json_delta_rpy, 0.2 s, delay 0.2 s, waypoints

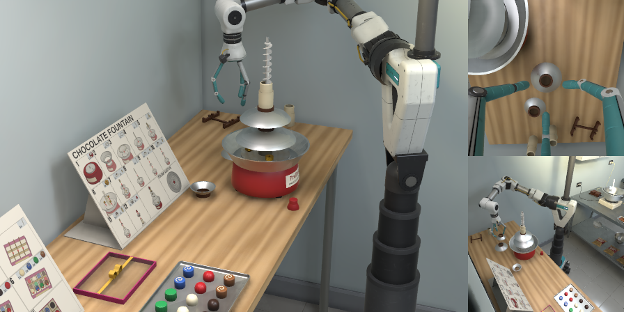R 452 -455 213, -5 -4 -100, 51 -86 1, 70, tips 0 -41 199, 36 21 200, -36 21 199. Base. Camera 684 1887 1078, -9 -91 -42, -100 10 0

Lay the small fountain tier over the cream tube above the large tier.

{"arm": {"position": {"x": 3.3, "y": -28.4, "z": -98.0}, "rotation": {"roll": 1.9, "pitch": 5.0, "yaw": -12.9}, "thumb": {"thumb_x": 0.0, "thumb_y": -0.2, "thumb_z": 0.0}, "index": {"index_x": 0.3, "index_y": 0.1, "index_z": 0.0}, "middle": {"middle_x": -0.3, "middle_y": 0.1, "middle_z": 0.0}}, "base": {"forward": 0.9, "left": -0.4, "turn_left": 0.0}}
